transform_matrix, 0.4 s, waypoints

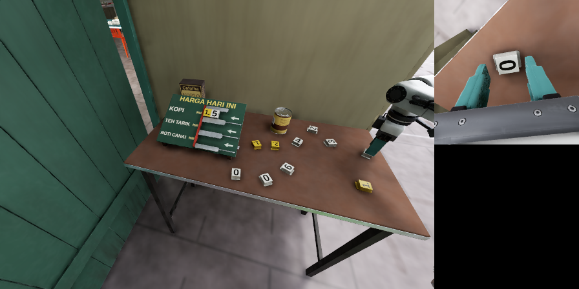R 361 -587 40, 0 0 -100, 9 100 0, 52. Base. Head -49 43. Camera 497 133 477, 48 -55 -68, -75 -66 0
matrix: -0.996 0.089 -0.002 0.361 0.089 0.996 -0.002 -0.587 0.002 -0.002 -1.000 0.040; gripper: 0.052
base: 0.000 0.000 0.000
head: -0.850 0.750

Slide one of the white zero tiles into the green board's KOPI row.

matrix: -0.996 0.089 -0.003 0.361 0.090 0.996 -0.002 -0.586 0.003 -0.002 -1.000 0.021; gripper: 0.027
head: -0.848 0.751
